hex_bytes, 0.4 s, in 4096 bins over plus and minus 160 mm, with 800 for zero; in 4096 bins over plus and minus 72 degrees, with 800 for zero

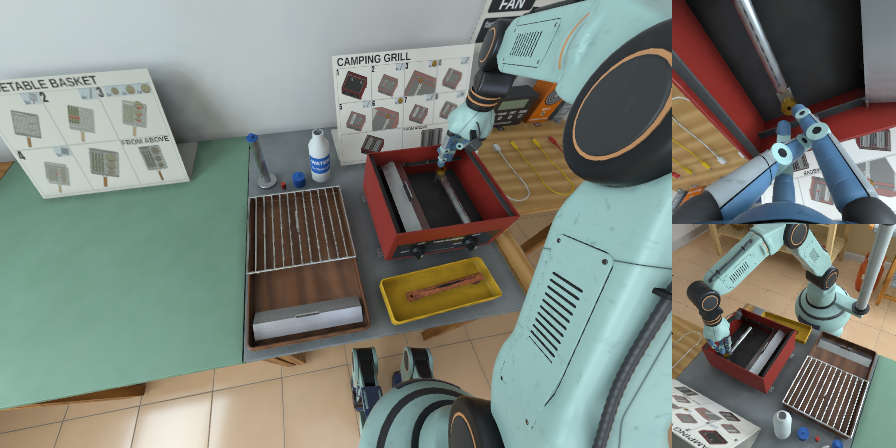R 296 438 479, -1 100 0, -72 0 69, 30, tips 0 34 130, 13 12 155, -15 8 155. Base. Head 0 57. Camera 576, 0 84 54, 100 0 0

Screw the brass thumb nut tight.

7AE8207E28028072ACCA4800800800800800800800800800800800800800800
